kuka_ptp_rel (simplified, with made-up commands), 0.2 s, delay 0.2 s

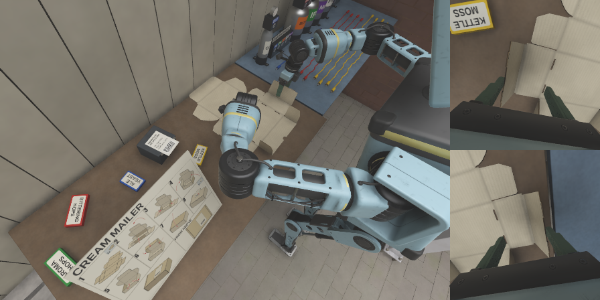R joints 103 34 -98 86 87 -76 47, 536 -186 85, -1 4 -100, 10 -99 -4, 84. L joints 104 39 -100 98 84 -75 66, 494 190 86, 1 -3 -100, 11 -99 3, 83. Torso joints 459. Base. Camera 205 652 858, 31 -41 -86, -71 -70 7

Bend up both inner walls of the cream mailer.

R: PTP_REL {A1 -2.19, A2 -1.15, A3 1.44, A4 -1.09, A5 1.24, A6 2.29, A7 -0.37}
R: GRIP(60.2)
L: PTP_REL {A1 -2.25, A2 -0.80, A3 1.34, A4 -1.01, A5 0.25, A6 3.57, A7 -0.57}
L: GRIP(60.2)
